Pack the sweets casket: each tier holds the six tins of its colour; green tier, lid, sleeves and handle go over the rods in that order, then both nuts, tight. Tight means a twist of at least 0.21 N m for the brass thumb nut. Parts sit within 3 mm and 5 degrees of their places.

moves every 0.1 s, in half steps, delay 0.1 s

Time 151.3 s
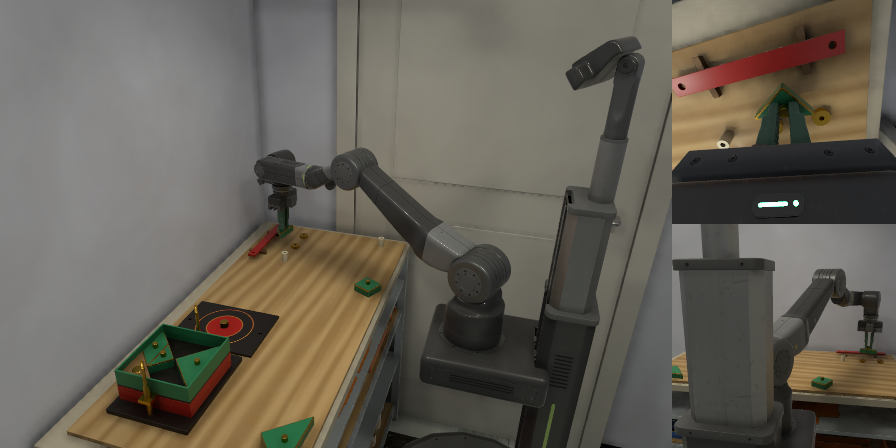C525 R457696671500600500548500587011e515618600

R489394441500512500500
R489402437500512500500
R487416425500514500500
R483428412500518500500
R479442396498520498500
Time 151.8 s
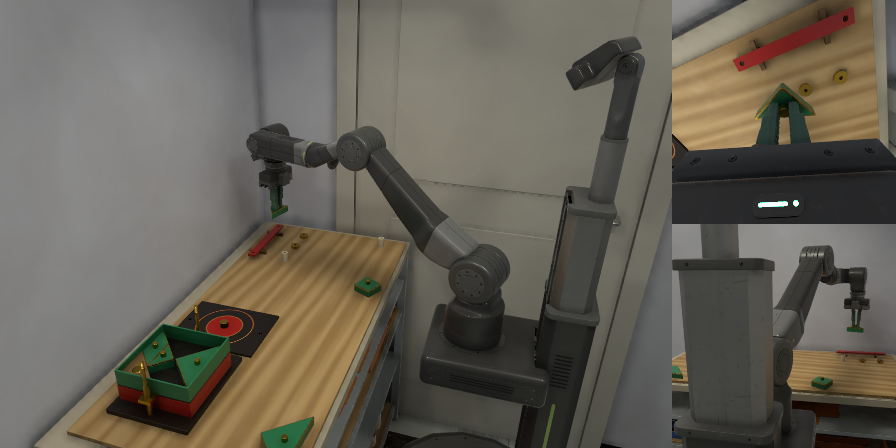C525 R453672652499600501560500580011e519600586

R477454386498522498500
R476464380500524500500
R476470378500524500500
R476476378500524500500
R476482378498524500500
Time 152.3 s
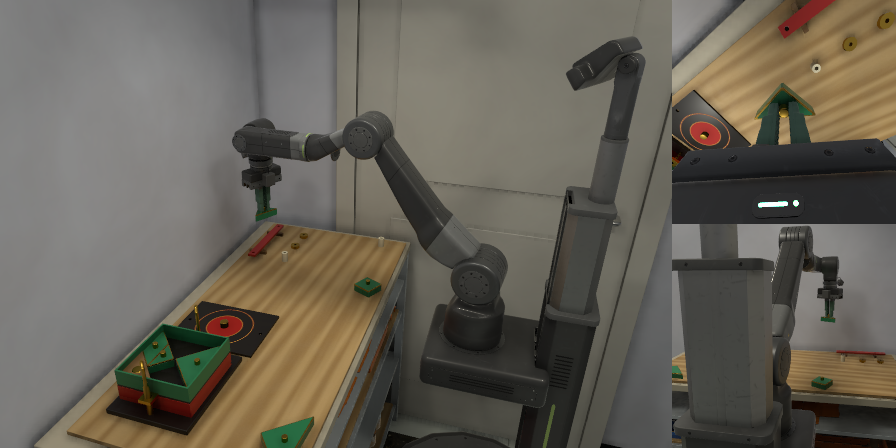C525 R446662619500600501576499565011e522587568

R476484378498524500500
R476488376500524500500
R476492376500524500500
R476492378498524502500
R476496378498524502500
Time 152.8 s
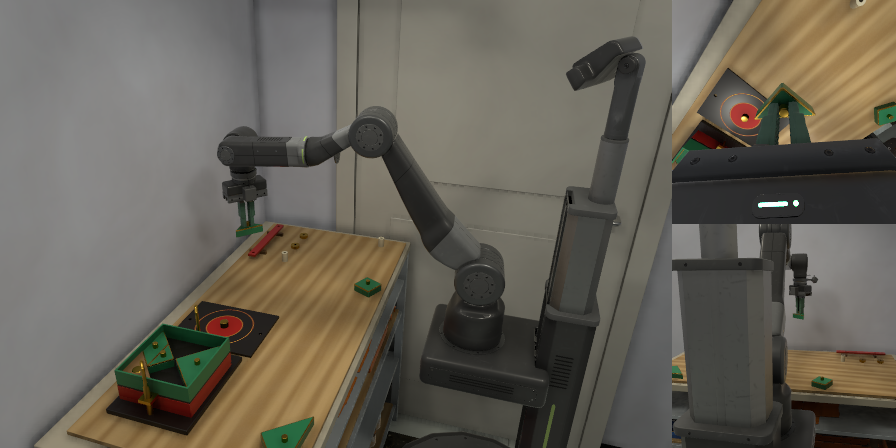C525 R439660586500600500589500545011e524582551

R478498378500524500500
R476498376500526500500
R476500378498526500500
R476502378498524500500
R476502378498524500500
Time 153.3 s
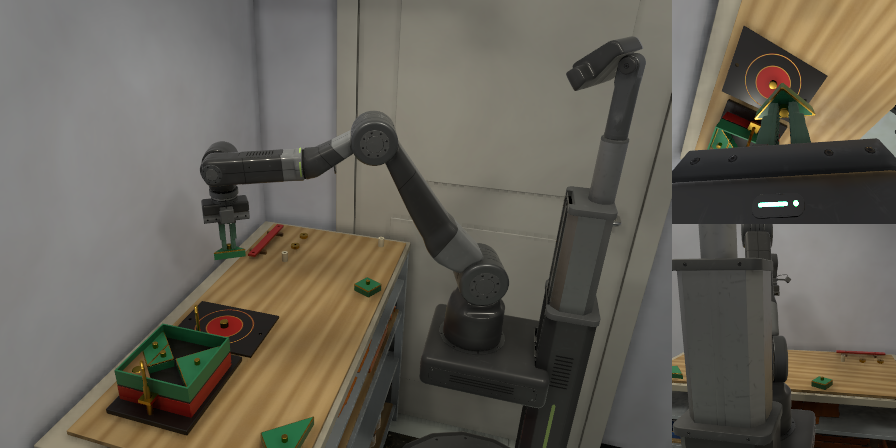C525 R432660552500600500597500523011e522582537

R476504378500524500500
R476506380500524500500
R476508380498524502500
R478510380498524502500
R478514380498524500500
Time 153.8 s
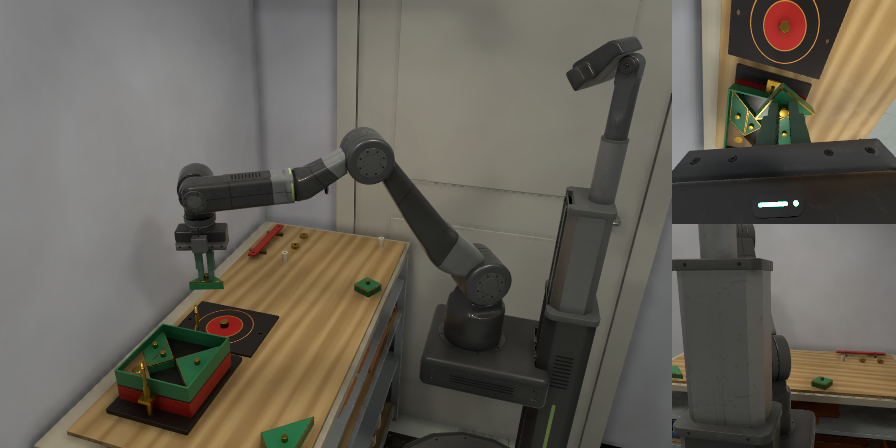C525 R425662518500600500600500499011e517588521

R476522380498524500500
R477532384500524500500
R480542390500524500500
R481556398498522502500
R483568410498518502500
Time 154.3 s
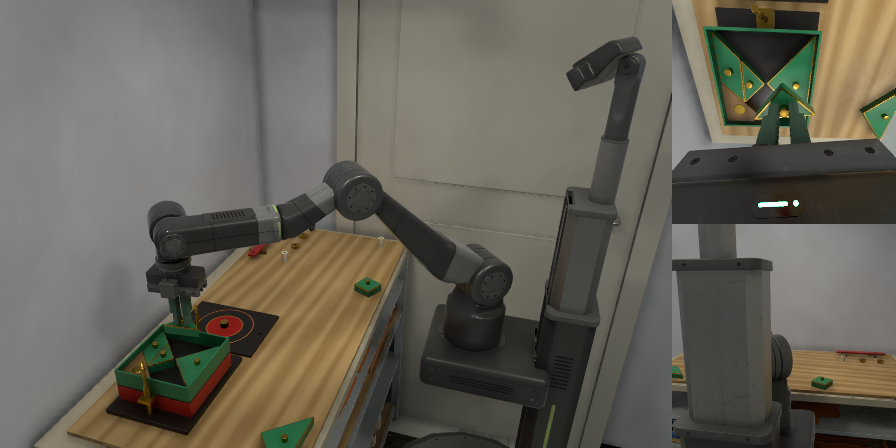C525 R419673486500600501597500477011e509602505

R485564427498514500500
R490552447500510500500
R496528472500506502500
hold
R505496503
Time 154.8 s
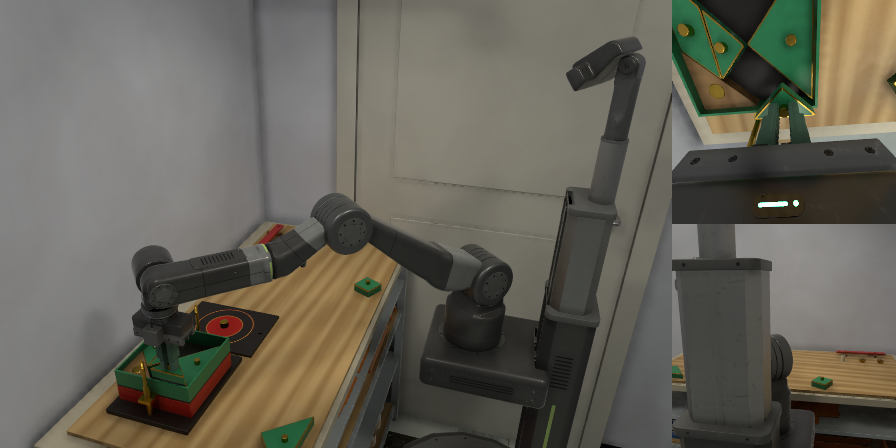C525 R416685473500600501595500469011e505612498

hold
R502498502
hold
R501502504
R501504506
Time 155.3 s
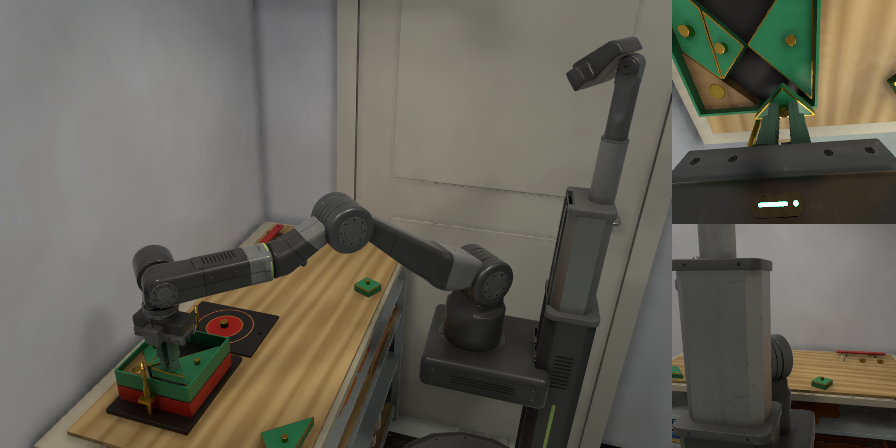C525 R416685474500600500595500469011e505612498

R501506504
R502508502
R502510502
R502510502
R502508502
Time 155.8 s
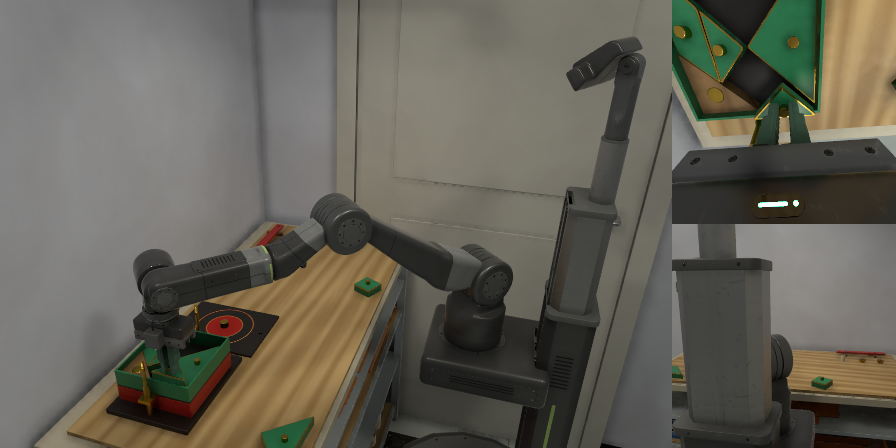C525 R416688474500600500595500469011e504613498

R502508502
R502508502
R504510501
R504510501
R502508500
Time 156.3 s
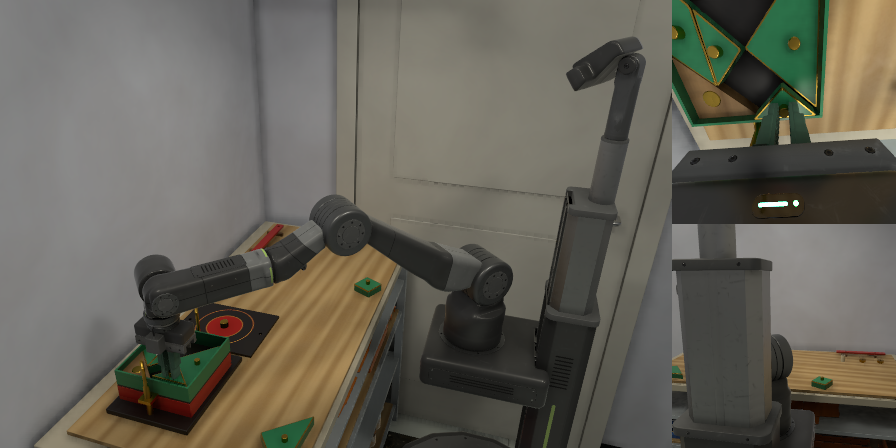C525 R416691474500600500595500469011e504614498

R504508499
R504508497
R504508497
R504508499
R504508501
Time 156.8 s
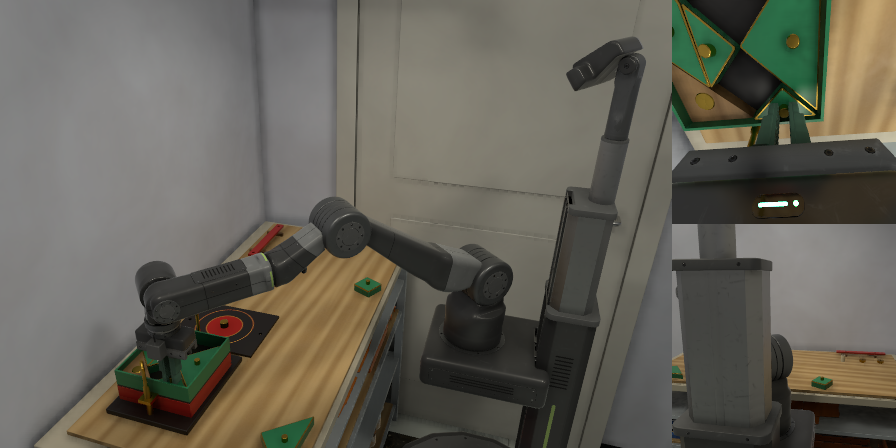C525 R416694474500600501595500469011e504615497

R504508501
hold
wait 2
R502500500500498500519
hold
hold
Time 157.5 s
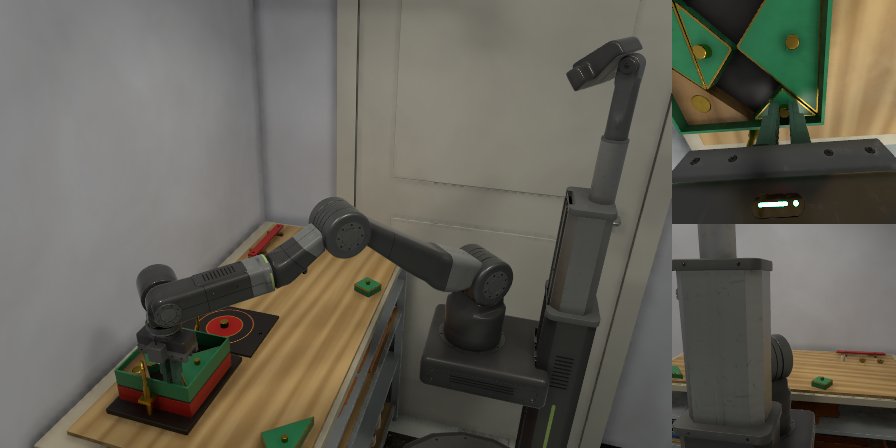C525 R416695474500600500595500469011e504615497

R502500502
hold
hold
R504488501
R506464501
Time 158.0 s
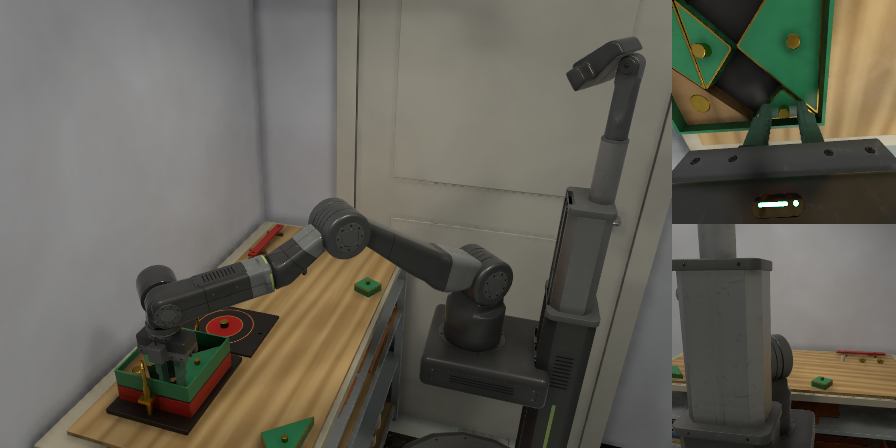C525 R416696474500600500595500470030e504615497

R520448501500490500500
R555456502500468500500
R590470505500446500500
R618482505500430500500
R630492505500424500500
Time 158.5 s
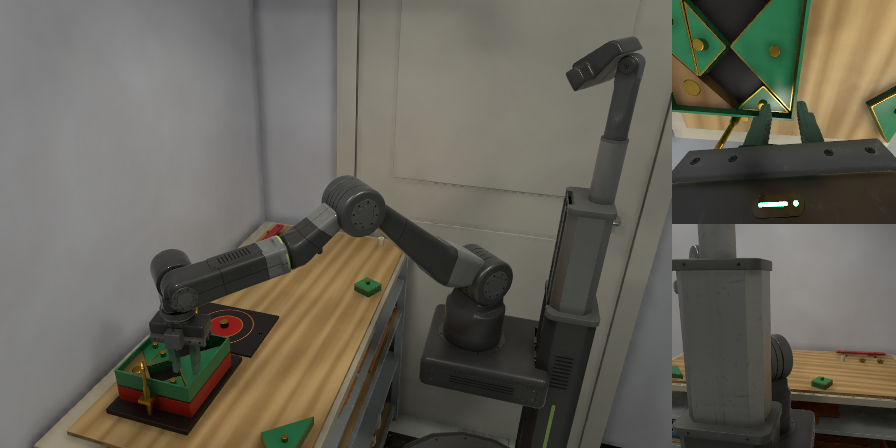C525 R430686474500600500600500499030e518595500

R628498506500426500500
R622506506500428498500
R620518505500430498500
R616530505500432498500
R610542504500436500500
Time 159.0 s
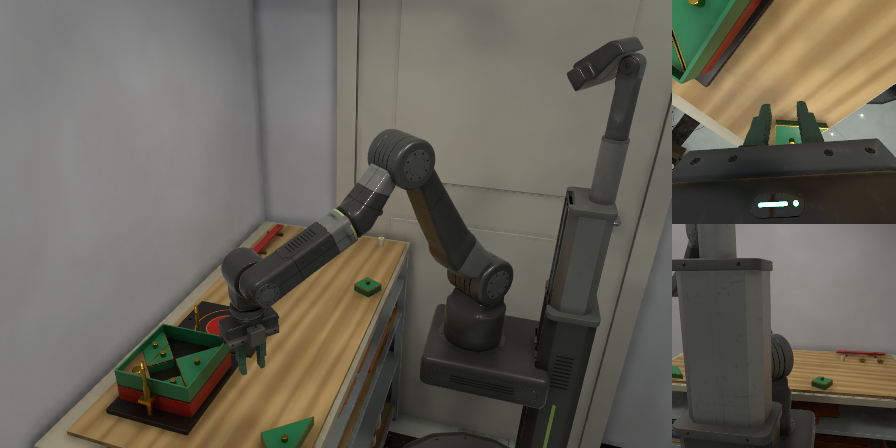C525 R464689475499600500577501564030e538578503

R598550504502442500500
R578546505502454498500
R553534504500468498500
R527516502
R508504501500496500500
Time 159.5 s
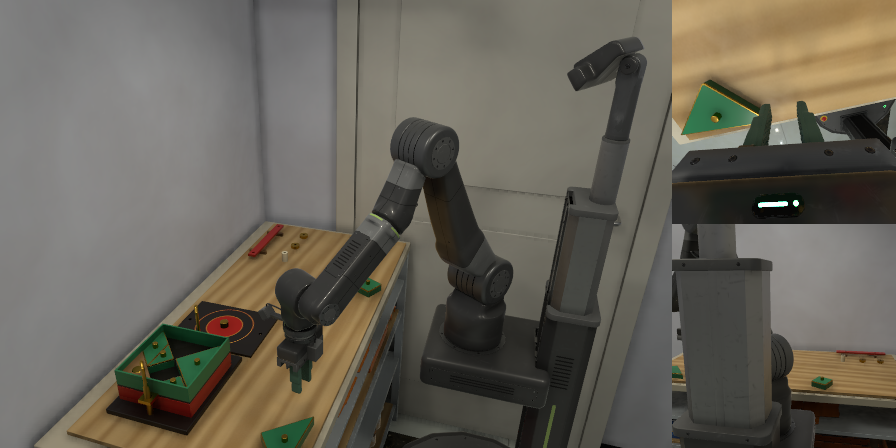C525 R485700476500600500543500590030e544575502

hold
hold
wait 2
R501500504
hold
hold
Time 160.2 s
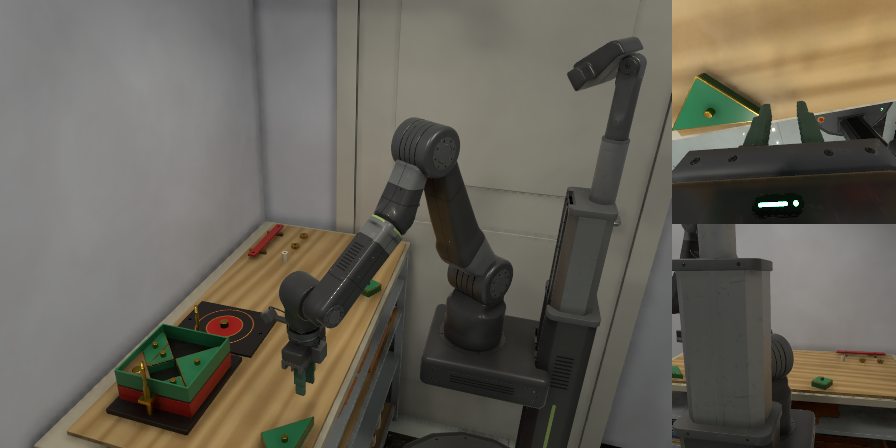C525 R485700476500600500542500591030e544575502

R503498504
hold
hold
B500507500
B500521500
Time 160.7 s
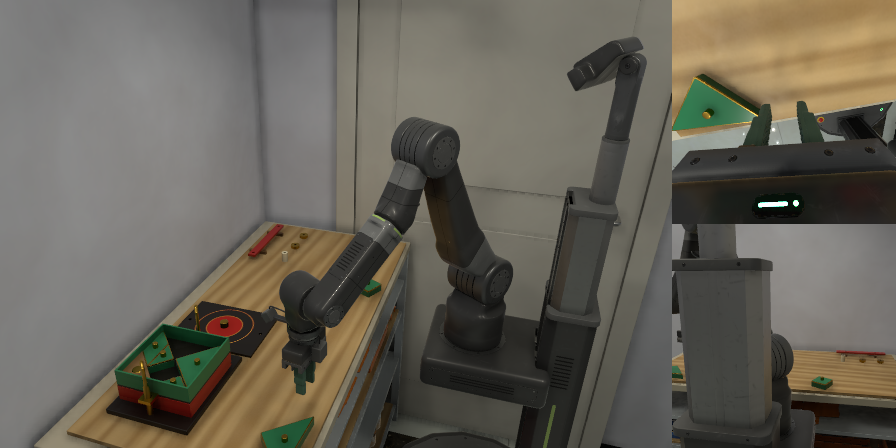C525 R485700476500600500542500591030e544575501

B500537501
R499502494 B500547501
B500549501
B500544500
B500532500
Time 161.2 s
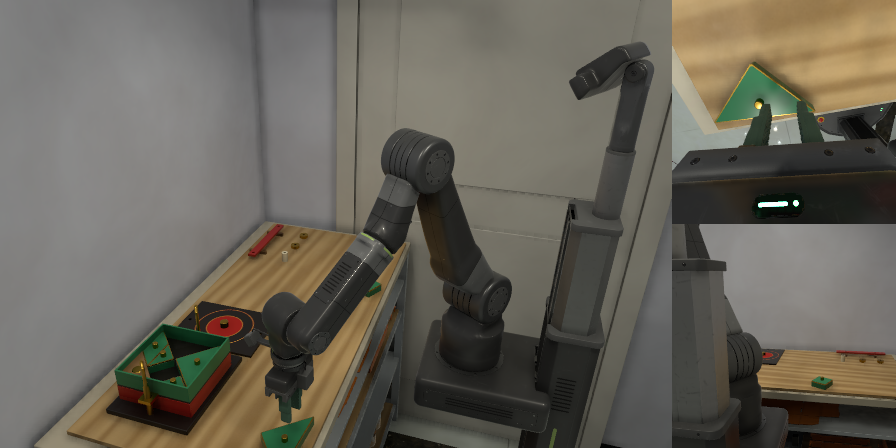C525 R478701453500600500542500591030e537575479

B500516500
hold
hold
hold
hold
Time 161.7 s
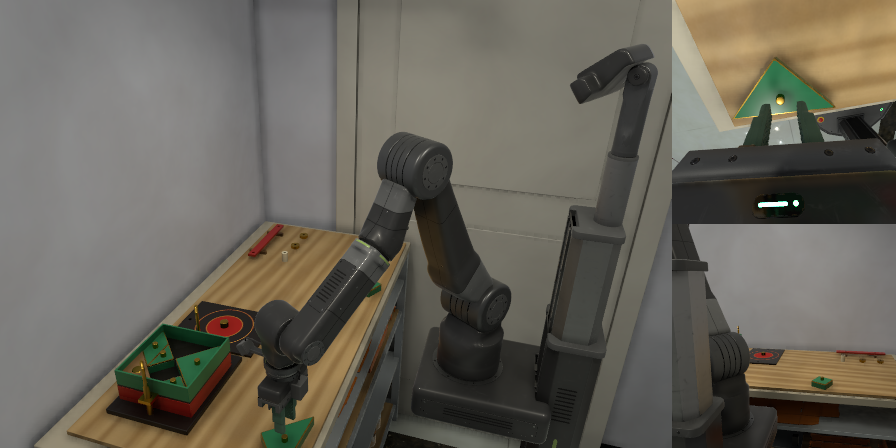C525 R477700450500600500542500591030e536575475

hold
hold
R500516500
R500536498500502500500
R500540498
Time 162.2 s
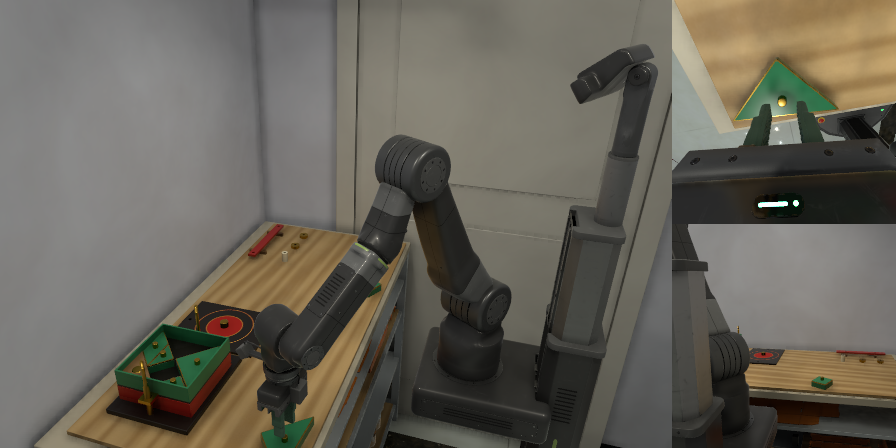C525 R476704449500600500543500590030e533577473

R500534500
R502518502
hold
hold
R500498500498500500470
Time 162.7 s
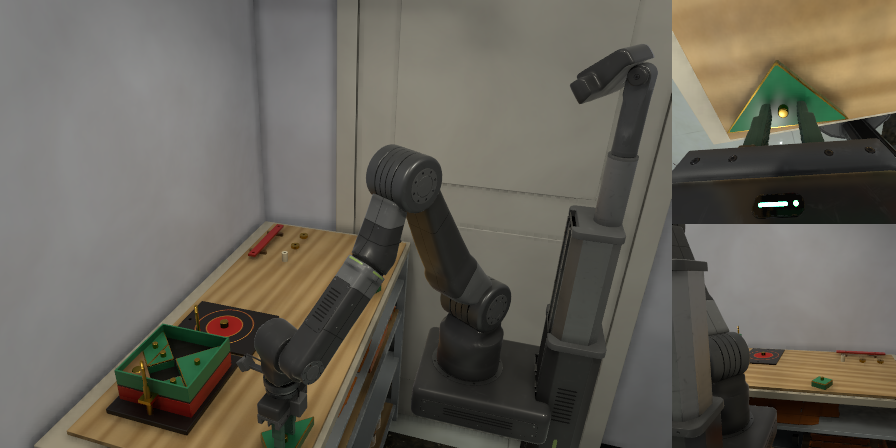C525 R476709449500600500543500590030e531579471

hold
R500498502500500500500
hold
hold
hold
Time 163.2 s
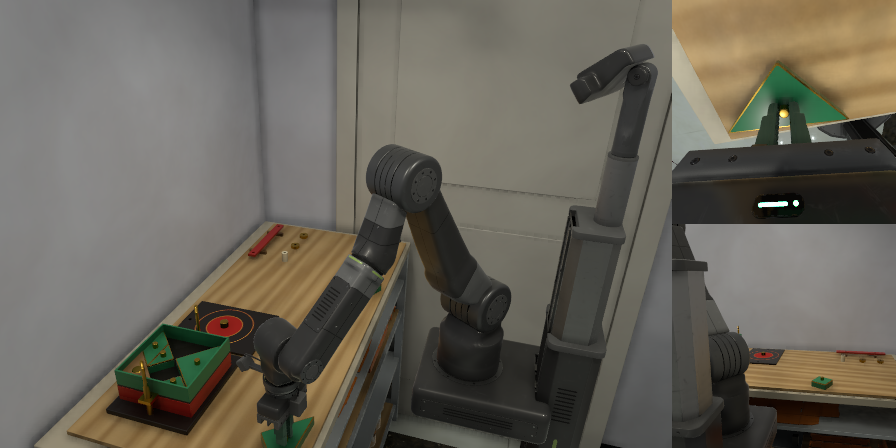C525 R476709449500600500543500590012e531579472

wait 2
R493472509500494500500
R483444519500486500500
R467426537500472500500
R451420552500460500500
R440424561500452500500
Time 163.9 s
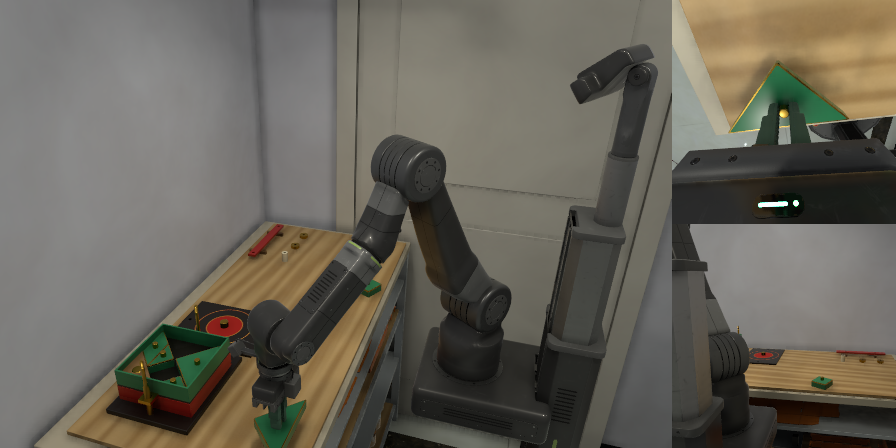C525 R470697455500600500528500596012e534574480

R435432566500448502500
R429444571500444502500
R426458575502440500500
R420474578502438500500
R419486581500436502500
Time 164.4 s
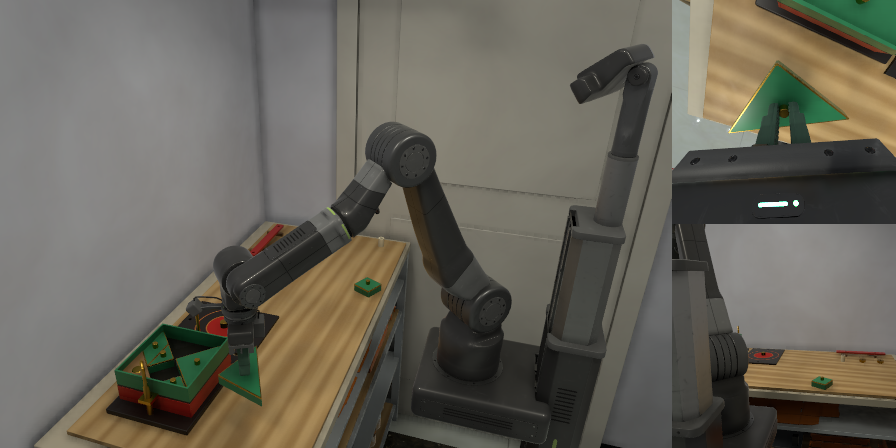C525 R451682474501600500475500597012e527575490

R421494582500434502500
R421496582500434502500
R419496583500436502500
R421498580502436502500
R430500573502440502500
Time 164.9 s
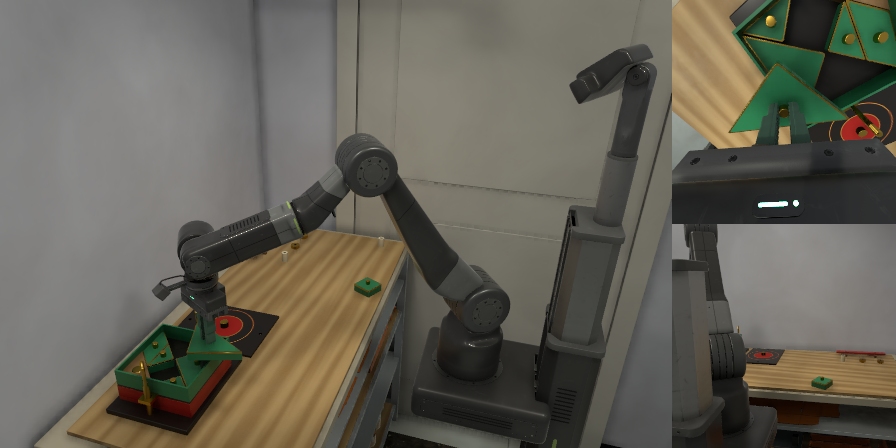C525 R428681496500600500424500565012e511585498

R441502563500450500500
R462512542500468500500
R483520521500484502500
R495514507
hold
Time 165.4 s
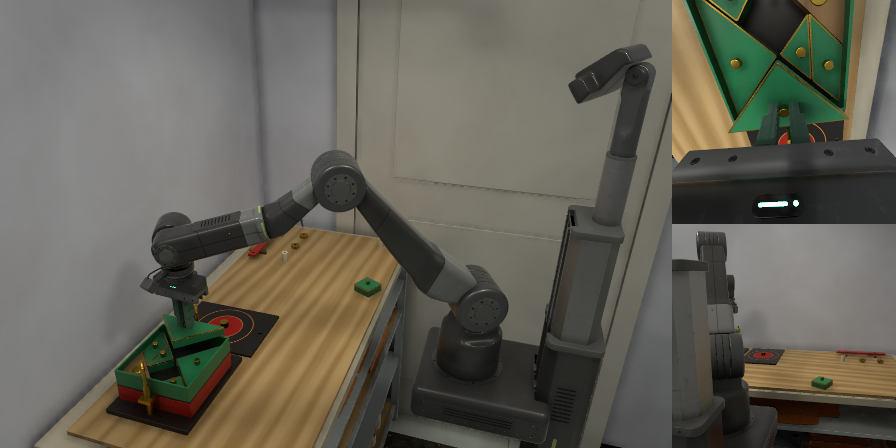C525 R416684508500600500407500536012e502592502

R502498500500500500500
hold
hold
R504502499
R506504499
R504506499
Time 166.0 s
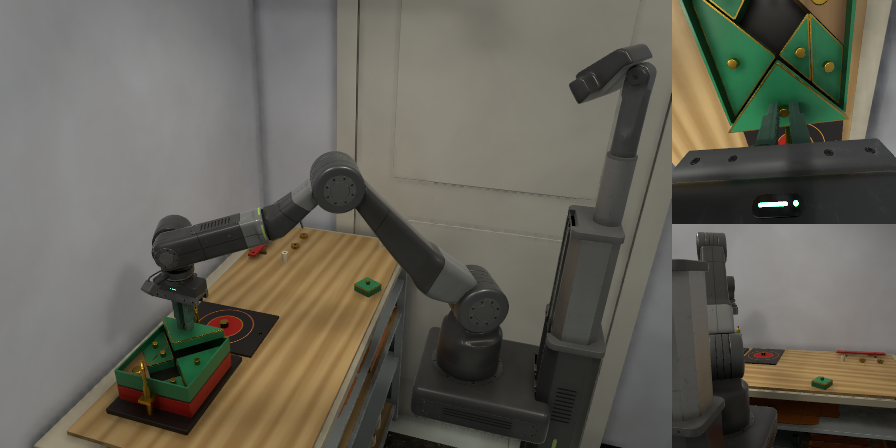C525 R416685508500600500407500536012e502592502

R502508500
R502510500
R504508501
R504508501
R502508502
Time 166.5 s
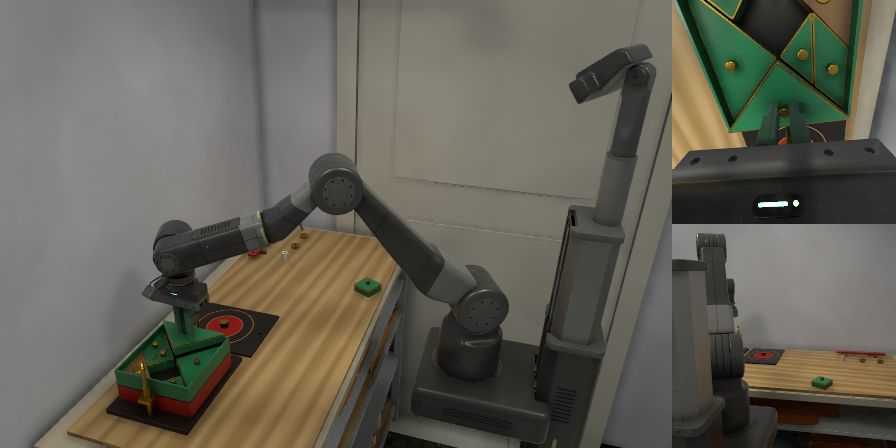C525 R416688507500600500407500536012e502593501

R502508502
R502508502
R502510502
R502510500
R502508500
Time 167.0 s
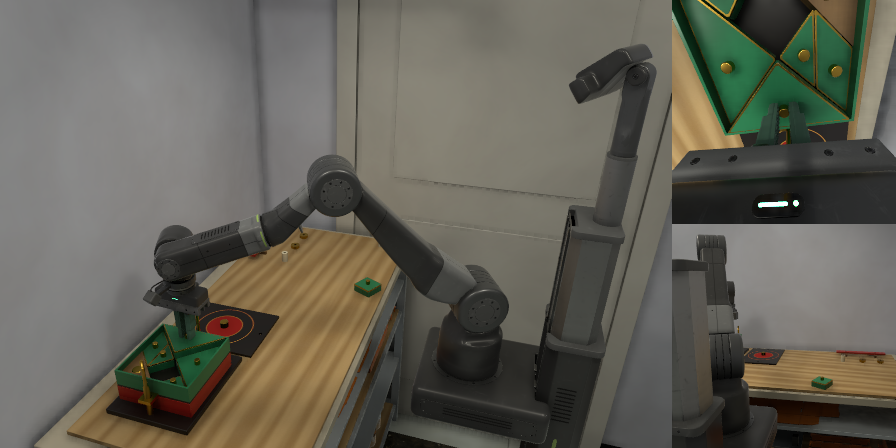C525 R416691507500600500407500536012e501594501

R502508502
R504508501
R504508501
R502508500
R502508502
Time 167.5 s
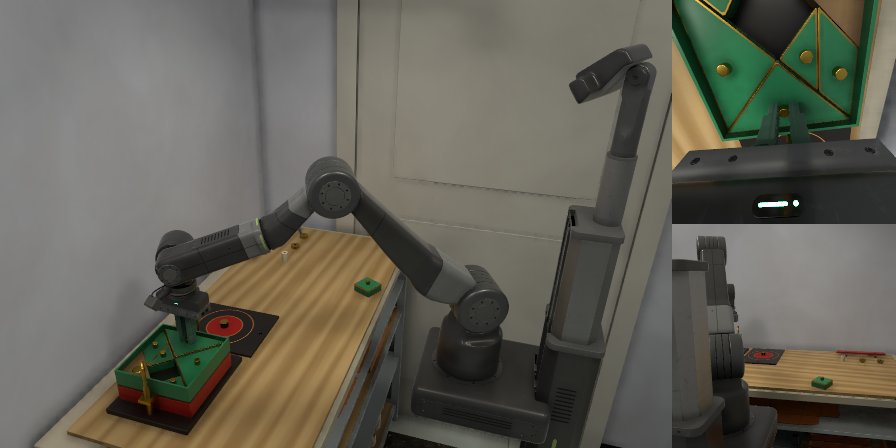C525 R416694507500600500407500536012e500595501

hold
R502498502
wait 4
R504496501
hold
hold
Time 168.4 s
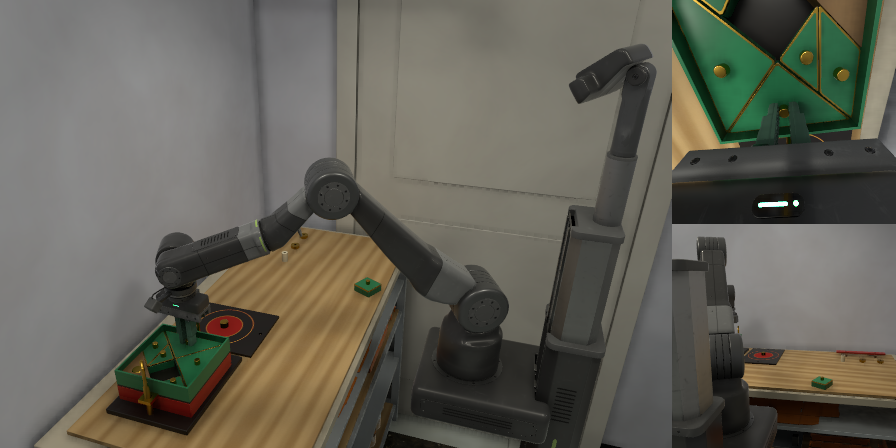C525 R416695507500600500407500536012e500595501

hold
R502498500500500500518
hold
hold
hold
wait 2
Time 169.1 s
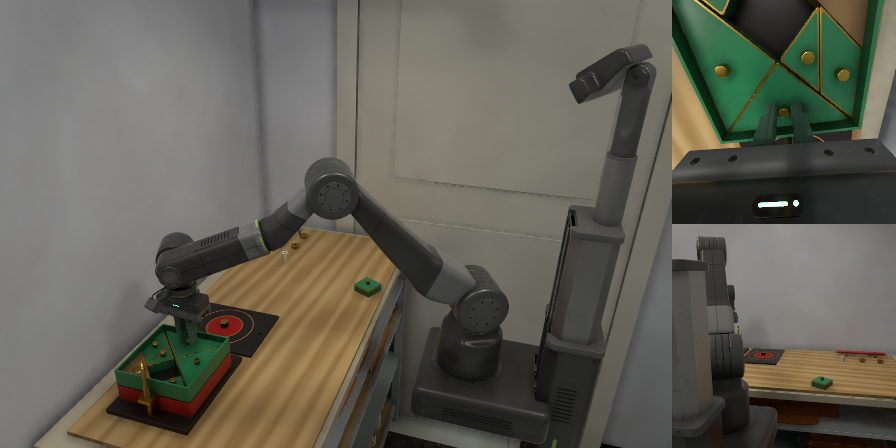C525 R416695507500600500407500536030e500595501

R502486502
R502454502
R504424501
R504406501
R509410507500504500500
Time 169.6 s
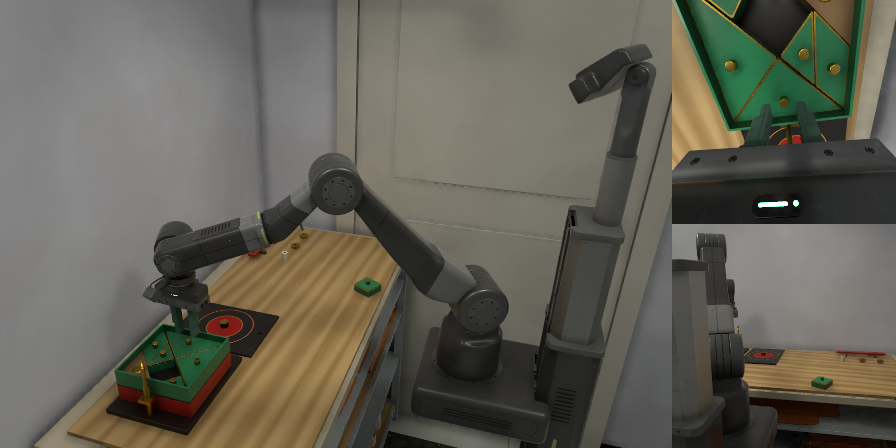C525 R417683507500600500407500536030e504591502

R525436519500512500500
R546464538500524500500
R571484558500540500500
R589494572500550500500
R596498577500552500500
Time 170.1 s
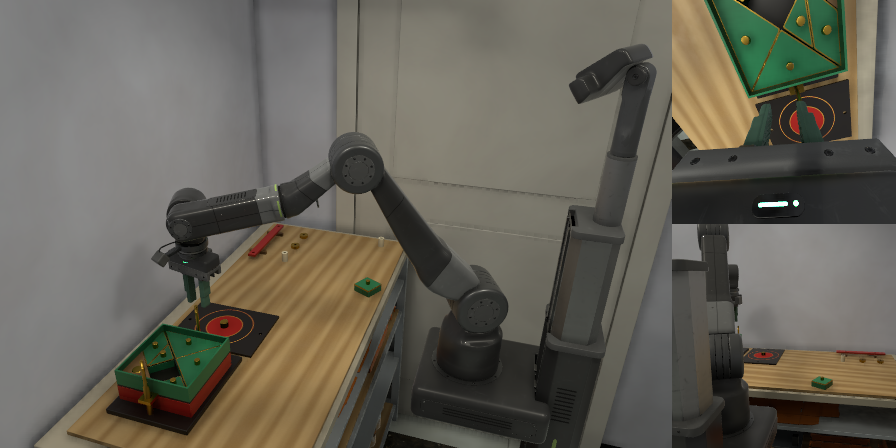C525 R428671517500600500418500557030e517579508

R596498579500552500500
R596498577500552500500
R596498577500554500500
R596498577500554498500
R596500577500552498500
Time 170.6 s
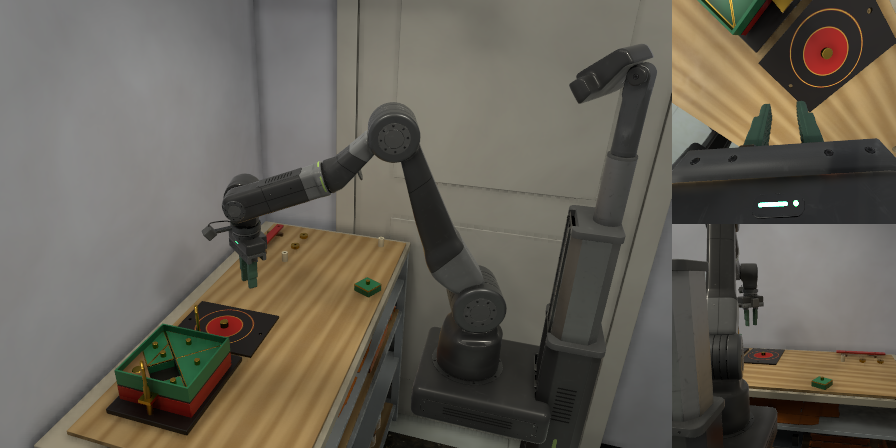C525 R455671539499600500457500590030e535568516

R596502577500552500500
R598504575500552500500
R596508575502552498500
R594514575502552498500
R594520575500552498500
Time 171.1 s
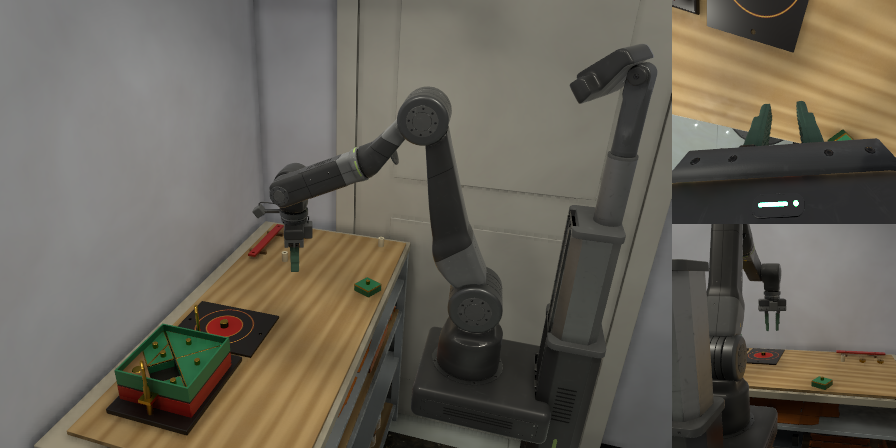C525 R481673560500600500506500600030e549563522

R592526574500552500500
R589536572502550500500
R587544570502548498500
R585554568502548498500
R583560567502546500500
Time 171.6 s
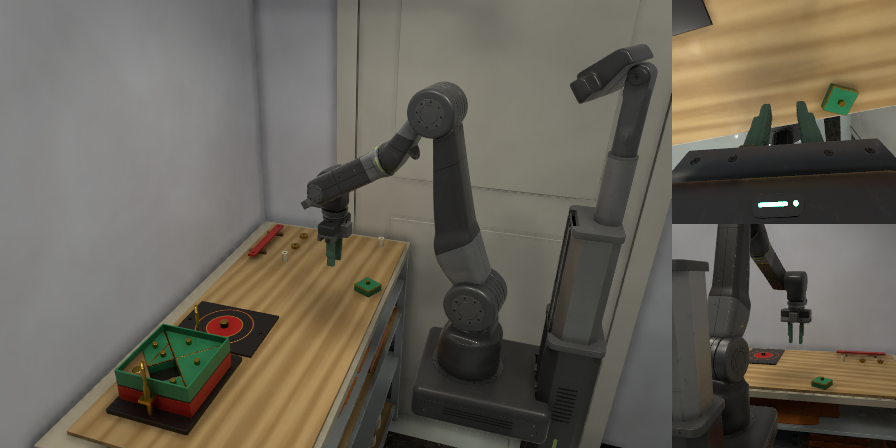C525 R505683580500600499552501586030e553564530

R580564565502544500500
R573562560500540498500
R560552550500532498500
R541538534502524500500
R520518515
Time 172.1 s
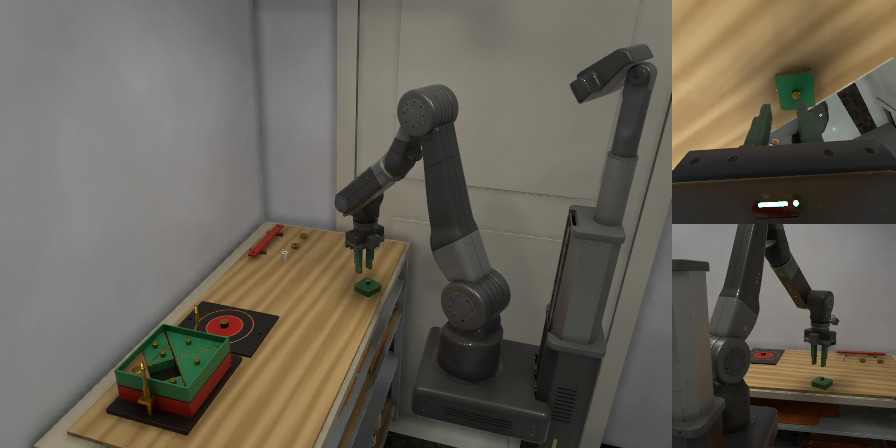C525 R525699595500600499579501561030e550568545

hold
hold
hold
hold
hold
R498500498
